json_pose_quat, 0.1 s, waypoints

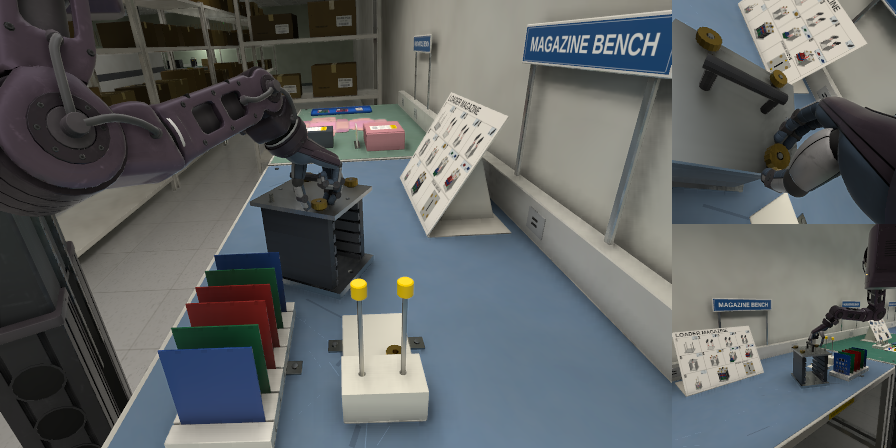R 331 -145 182, 1 0 -100, 99 13 0, 30, tips 14 18 104, 20 61 105, 6 62 106, -9 34 51, -18 33 46. Base. Camera 78 -677 415, 43 80 -43, 87 -49 -6
{"arm": {"position": [0.331, -0.145, 0.182], "rotation": [0.003, 0.658, 0.753, 0.000], "gripper": 0.030, "thumb": [0.014, 0.018, 0.104], "index": [0.020, 0.061, 0.105], "middle": [0.006, 0.062, 0.106], "ring": [-0.009, 0.034, 0.051], "little": [-0.018, 0.033, 0.046]}, "base": [0.000, 0.000, 0.000]}

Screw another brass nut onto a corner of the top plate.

{"arm": {"position": [0.330, -0.146, 0.182], "rotation": [0.001, 0.251, 0.968, -0.002], "gripper": 0.032, "thumb": [0.013, 0.018, 0.104], "middle": [0.006, 0.061, 0.106], "ring": [-0.009, 0.034, 0.053], "little": [-0.018, 0.033, 0.049]}, "base": [0.000, 0.000, -0.001]}
